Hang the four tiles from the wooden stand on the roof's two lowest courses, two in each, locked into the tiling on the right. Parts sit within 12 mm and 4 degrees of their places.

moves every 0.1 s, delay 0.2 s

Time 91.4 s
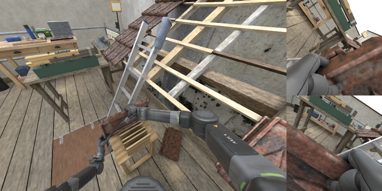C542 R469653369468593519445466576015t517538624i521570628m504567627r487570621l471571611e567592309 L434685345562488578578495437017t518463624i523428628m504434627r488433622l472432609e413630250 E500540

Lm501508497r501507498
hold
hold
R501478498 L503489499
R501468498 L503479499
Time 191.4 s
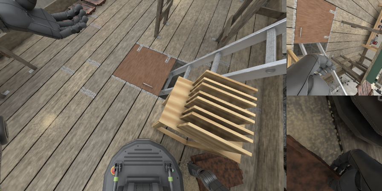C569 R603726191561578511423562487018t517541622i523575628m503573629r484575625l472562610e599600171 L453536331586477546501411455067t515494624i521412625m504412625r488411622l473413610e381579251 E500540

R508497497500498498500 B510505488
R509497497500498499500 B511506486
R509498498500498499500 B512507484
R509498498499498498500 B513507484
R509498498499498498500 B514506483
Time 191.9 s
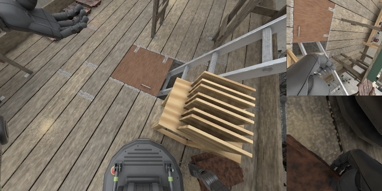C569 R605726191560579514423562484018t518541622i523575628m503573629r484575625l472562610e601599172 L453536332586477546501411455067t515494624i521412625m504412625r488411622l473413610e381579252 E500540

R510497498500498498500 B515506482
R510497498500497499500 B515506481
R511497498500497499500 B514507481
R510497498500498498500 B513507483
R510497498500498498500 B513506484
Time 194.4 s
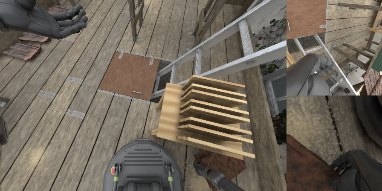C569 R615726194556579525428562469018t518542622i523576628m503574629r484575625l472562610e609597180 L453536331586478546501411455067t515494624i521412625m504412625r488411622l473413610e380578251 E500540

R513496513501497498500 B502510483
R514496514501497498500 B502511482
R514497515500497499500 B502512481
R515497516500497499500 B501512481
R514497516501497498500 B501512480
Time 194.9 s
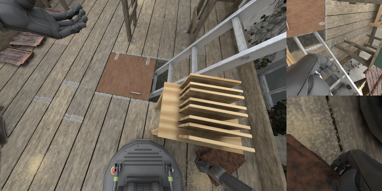C569 R619726199555578529430562464018t518542622i523576628m503574629r484575625l472562610e613597185 L453536331586477546501411455067t515494624i521412625m504412625r488411622l473413610e381578250 E500540

R514497516501497498500 B502512480
R514496517500497498500 B502512480
R514495520500497498500 B502512480
R515495519501497498500 B502513479
R515496519501497498500 B502513479
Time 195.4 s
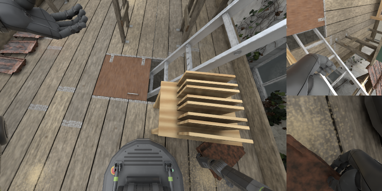C569 R623727208552579532433562459018t518542622i523576628m503574629r484575625l472562610e615597195 L453536331586478546501411455067t515494624i521412625m504412625r488411622l473413610e380578251 E500540

R514496519501497498500 B502513479
R514495519501497498500 B502512480
R514495519501497498500 B502512480
R513495519501497498500 B502512480
R513495518501497498500 B501511481
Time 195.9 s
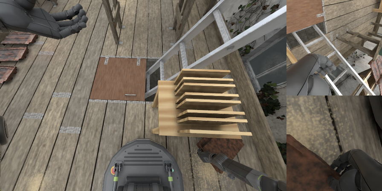C569 R627726217550579536436562454018t518542622i523576628m503574629r484575625l472562610e618596204 L453536331586478546501411455067t515494624i521412625m504412625r488411622l473413610e380578250 E500540

R513495518501497498500 B501511482
R513496518501498498500 B502511483
R512496517501498498500 B502511483
R511495517501498498500 B501510484
R511495516501498498500 B501509485
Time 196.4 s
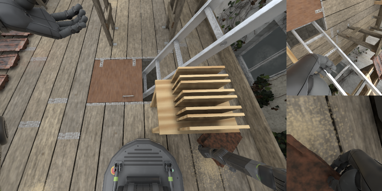C569 R629727225547579539439562450018t518542622i523576628m503574629r484575625l472562610e618596213 L453536331586478546501411455067t515494624i521412625m504412625r488411622l473413610e380578251 E500540

R511496515501498499500 B501508487
R510496514 B501507488
R510495514502499498500 B501507489
R510495512502499498500 B501506490
R511495510 B501505491
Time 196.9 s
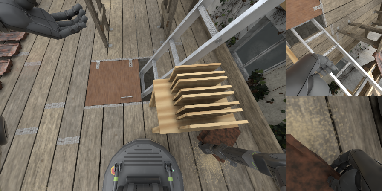C569 R631727231545579541441561446017t518542622i523576628m503574629r484575625l472562610e617596224 L453536331586478546501411455067t515494624i521412625m504412625r488411622l473413610e380578250 E500540

R510495511501500498500 B501504492
R509496509501500498500 B501504494
R509496508 B500503496
R508495507 B500502498
hold
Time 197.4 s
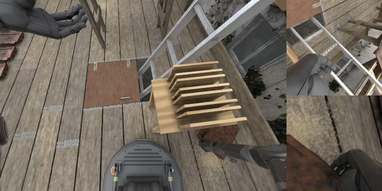C569 R632726234544579543443561445018t518542622i523576628m503574629r484575625l472562610e616596230 L453536331586478546501411455067t515494624i521412625m504412625r488411622l473413610e380578250 E500540

hold
hold
R493492490500499500500
R488489481499497501500
R485487474499496502500
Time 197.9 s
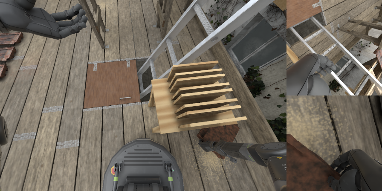C569 R633726235543579543443561445018t518542622i523576628m503574629r484575625l472562610e615596232 L453536331586478546501411455067t515494624i521412625m504412625r488411622l473413610e380578250 E500540

R484487476500496502500
R485487475500496501500 L498499499
R480487472499496502500
R480487470499497502500
R482487471499497502500
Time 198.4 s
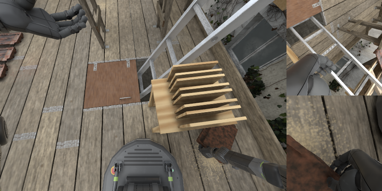C569 R627723224539581544446559439018t519540622i523574628m503572629r485571624l472562610e621592213 L452536331586478546501411455067t515494624i521412625m504412625r488411622l473413610e380578250 E500540

R480487470499497502500
R479487470499497502500
R478487468498497502500
R479486469498497502500
R477486469498497502500
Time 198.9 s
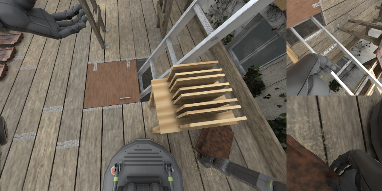C569 R619720211534583545450556434019t519540622i523574628m503573629r485571624l472562610e622589201 L452536331586478546501411455067t515494624i521412625m504412625r488411622l473413610e380578250 E500540

R476486469499498502500r501493499
R475486471499499502500
R475487472498499502500
R475487473
R477488475498500502500e495498480
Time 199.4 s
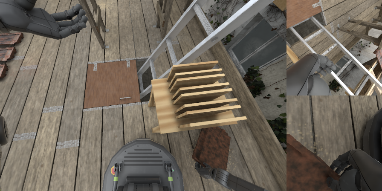C569 R610716197529585544452553430019t519540623i523574628m503572629r485570624l472562610e622586191 L452536331586478546501411455067t515494624i521412625m504412625r488411622l473413610e380578250 E500540

R478488477
R480489479499500502500
R485490485r501493499
hold
hold
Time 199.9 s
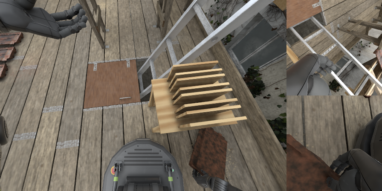C569 R602713188526587543453550427019t519540623i523574628m503572629r485570624l472562610e620585184 L452536331586478546501411455067t515494624i521412625m504412625r488411622l473413610e380578251 E500540

R495494496
hold
B499504498
B496516494
B492532488
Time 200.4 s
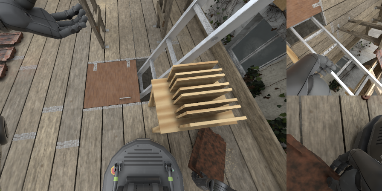C569 R600712186525587542453549427019t519540622i523574628m503573629r485570624l472562610e620584183 L453536331586478546501411455067t515494624i521412625m504412625r488411622l473413610e380578251 E500540

B489545484
B488551481
Rr501494499 B489550481
B491540485
B494526490
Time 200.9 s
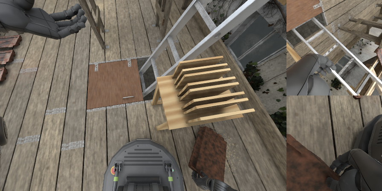C569 R600712186526587543453550427019t519539623i523574628m503573629r485568623l472562610e620584183 L452536331586477546501411455067t515494624i521412625m504412625r488411622l473413610e379578250 E500540

B496511496
B494510498
B487521497
B479536494
Rr501494499 B473545493
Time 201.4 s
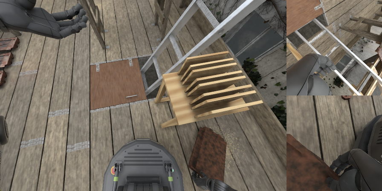C569 R600712186525587542453549427019t519539623i523574628m503572629r485568624l472562610e619584183 L453536331586478546501411455067t515494624i521412625m504412625r488411622l473413610e379578250 E500540

B473546493
B476540494
B483528495
B491514498
B495506500
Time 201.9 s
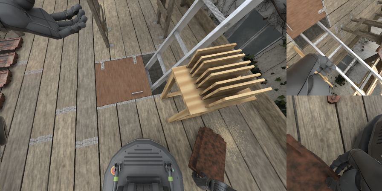C569 R601712187526587543453550427020t520539623i523575628m503574629r486562623l472562610e621585183 L453536331586477546501411455067t515494624i521412625m504412625r488411622l473413610e381578251 E500540

B491510500
B482520500
B473530501
R498500499 B466538501
B461543501
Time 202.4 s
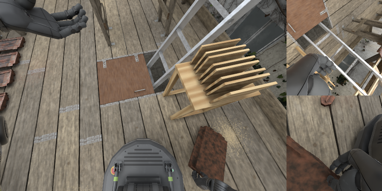C569 R599712185526587542452549427000t520553616i522568627m503566627r486562623l472562610e619584181 L452536331586478546501411455067t515494624i521412625m504412625r488411622l473413610e379578250 E500540

B458546501
B456548501
R500499501 B456549501
B458546501
B462542501
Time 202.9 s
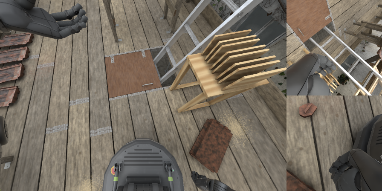C569 R600712185526587542452549427000t521560612i522566627m504560625r486562623l472562610e620585182 L453536331586478546501411455067t515494624i521412625m504412625r488411622l473413610e380578250 E500540

B467536500
B474528500
B482520500
B491510501
B496506501
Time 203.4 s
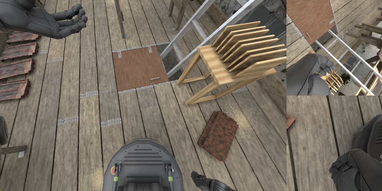C569 R600712186526587542452550428000t521560612i522566627m504560625r486562623l472562610e621585184 L453536331586477546501411454067t515494624i521412625m504412625r488411622l473413610e381579252 E500540

B494511499
B487521497
B479531496
B473540495
B468547495
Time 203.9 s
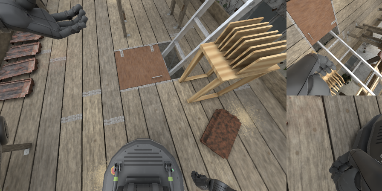C569 R599713186525587542452549427000t521560612i522566627m504560625r486562623l472562610e618585183 L452536331586478546501411455067t515494624i521412625m504412625r488411622l473413610e379579250 E500540

B465551494
B463554494
B463554494
B464553495
B468548495
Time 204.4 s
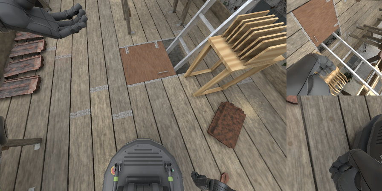C569 R600712186526587542452549427000t521560612i522566627m504560625r486562623l472562610e620585183 L453536331586477546501411455067t515494624i521412625m504412625r488411622l473413610e380578251 E500540

B472543495
B477535496
B483525497
B490514499
hold
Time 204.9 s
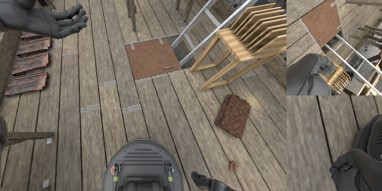C569 R601712186526587542452550428000t521560612i522566627m504560625r486562623l472562610e621585183 L453536331586477546501411455067t515494624i521412625m504412625r488411622l473413610e381578251 E500540

hold
hold
hold
hold
hold
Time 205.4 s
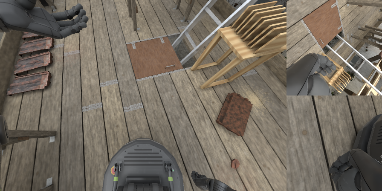C569 R600712186526587542452549427000t521560612i522566627m504560625r486562623l472562610e620585183 L453536331586478546501411455067t515494624i521412625m504412625r488411622l473413610e380578251 E500540

hold
hold
B501499500
B505497498
B511493494
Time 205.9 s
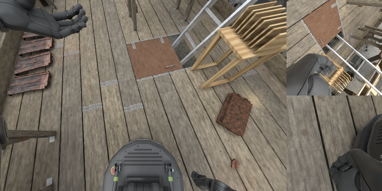C569 R600712186526587542452549427000t521560612i522566627m504560625r486562623l472562610e620585183 L453536331586477546501411455067t515494624i521412625m504412625r488411622l473413610e380578251 E500540

B518489491
B525485488
B531481485
B536478481
B541474479
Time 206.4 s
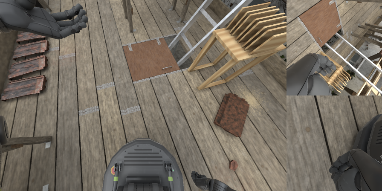C569 R600712186526587542452549428000t521560612i522566627m504560625r486562623l472562610e619585182 L453536331586477546501411455067t515494624i521412625m504412625r488411622l473413610e379578249 E500540

B546471477
B551468475
B554466472
B557464471
B560464471
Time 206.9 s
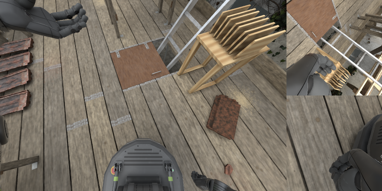C568 R599713187525587543452550428000t521560612i522566627m504560625r486562623l472562610e617585183 L453535331586477546501411454067t515494624i521412625m504412625r488411622l473413610e377579248 E500540

B561462469
B561460468
B561460468
B561460469
B561462470
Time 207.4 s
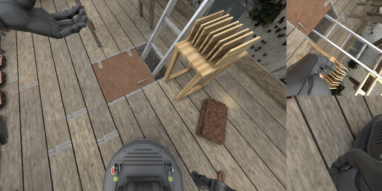C569 R600713186526587542452549428000t521560612i522566627m504560625r486562623l472562610e617585182 L453536331586477546501411454067t515494624i521412625m504412625r488411622l473413610e377579247 E500540

B559463471
B556465472
B552467473
B549469475
B545472477
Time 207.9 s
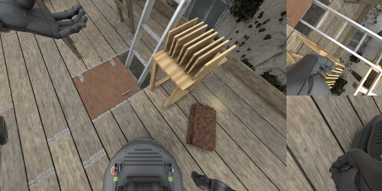C569 R600712185526587542452549427000t521560612i522566627m504560625r486562623l472562610e618585180 L453536331586478546501411455067t515494624i521412625m504412625r488411622l473413610e377578246 E500540

B541475480
B535479482
B529482485
B522486488
B516490492
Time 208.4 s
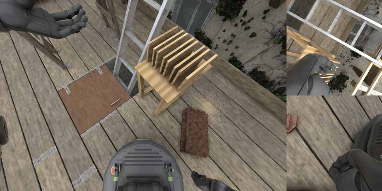C569 R600712185526587542452549427000t521560612i522566627m504560625r486562623l472562610e619585181 L453536331586478546501411455067t515494624i521412625m504412625r488411622l473413610e379578248 E500540

B510494496
hold
hold
hold
hold
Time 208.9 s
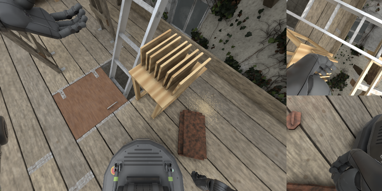C569 R600712185526587542452549427000t521560612i522566627m504560625r486562623l472562610e620585182 L453536331586478546501411455067t515494624i521412625m504412625r488411622l473413610e380578250 E500540

hold
hold
hold
R498506503503493499500t499494504i499495499m500501501r501500499l500501500
R496512507507486498500t494469512i499500499m500506501r501505499l500507500
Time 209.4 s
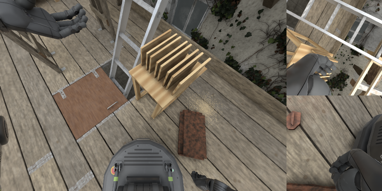C569 R600712186526587542452549427000t521560612i522566627m504560625r486562623l472562610e620585183 L453536331586477546501411455067t515494624i521412625m504412625r488411622l473413610e380578251 E500540

R494516509508482498500t495466511i499507499m500512501r501511499l500511500
R495515509508482498500t496465507i500514499m500516500l500514500
R494516510508482498500t499478502i500513500m500513500r500513500l501512499
R495516509508482498500l500508499
R495516510508482499500
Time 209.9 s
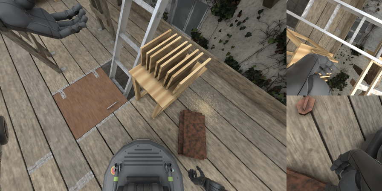C569 R597719190515581557473559424037t515523624i521574625m503574626r488572621l472576610e614590179 L453536331586477546501411455067t515494624i521412625m504412625r488411622l473413610e380578251 E500540

R496515510509482498500
R495515511509482498500
R495516510508482498500
R496518512508482498500
R497520510507483498500
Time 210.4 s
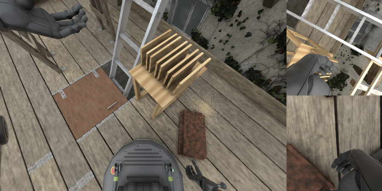C569 R594727196496571571499571429049t515515625i521579626m503579626r487580622l472581609e602598172 L453536331586477546501411455067t515494624i521412625m504412625r488411622l473413610e380578251 E500540

R498521507505488498500
R499521506503494499500
R501522506
R501521506
R500513504
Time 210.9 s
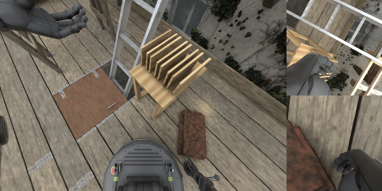C569 R592738201482564575515577438050t515515625i521579626m503579626r487580622l472581609e581611172 L453536331586477546501411455067t515494624i521412625m504412625r488411622l473413610e380578251 E500540

R499505501
hold
hold
hold
hold
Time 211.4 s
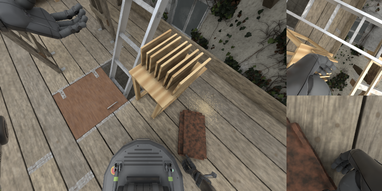C569 R592742203483564575515577438050t515515625i521579626m503579626r487580622l472581609e576617182 L453536331586477546501411455067t515494624i521412625m504412625r488411622l473413610e380578251 E500540

hold
R502499500
hold
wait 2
R501503503
R501506507
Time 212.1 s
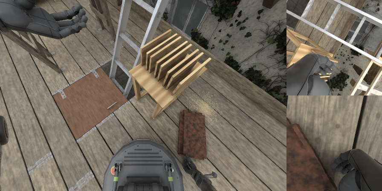C569 R593742203483564575515577438050t515515625i521579626m503579626r487580622l472581609e576617182 L453536331586477546501411455067t515494624i521412625m504412625r488411622l473413610e380578251 E500540

R500506511
R501504510
R502502510
R503500512
R502500511
